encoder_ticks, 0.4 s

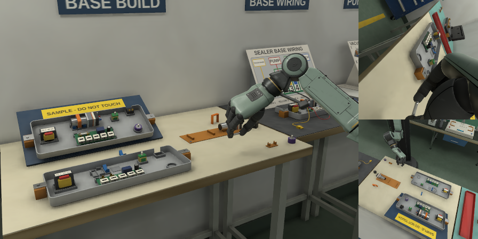R joints 8 -3 128 28 -86 -72, 540 27 76, 44 -19 -88, 46 89 4, 16, tips 20 30 149, 21 76 150, 9 54 77, -13 51 69. Torso joints 661. Base. Camera 140 917 439, 54 -78 -31, -82 -57 -2
2145,2017,3501,2370,1075,1224,16,20,30,149,21,76,150,9,54,77,-13,51,69,661,0,0,2048

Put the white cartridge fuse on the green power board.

1961,2108,3403,2251,1146,1363,1,21,43,146,23,64,146,9,54,76,-13,52,67,661,0,0,2048
